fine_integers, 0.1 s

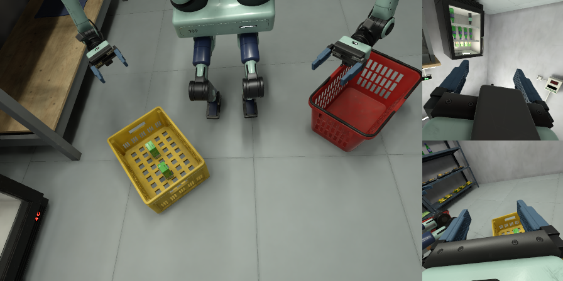R 171 -411 503, 80 59 -11, 58 -80 -16, 94. L 274 331 541, 66 -73 -15, 75 65 11, 94. Camera 862 75 1191, -48 -13 -87, -4 99 -13
17111,-41078,50301,-19572,-4803,-16701,9400,27390,33091,54051,7990,15608,-5336,9400

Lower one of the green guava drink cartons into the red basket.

17207,-41061,49076,-19572,-4805,-16701,9400,27490,33107,52881,7991,15607,-5334,9400
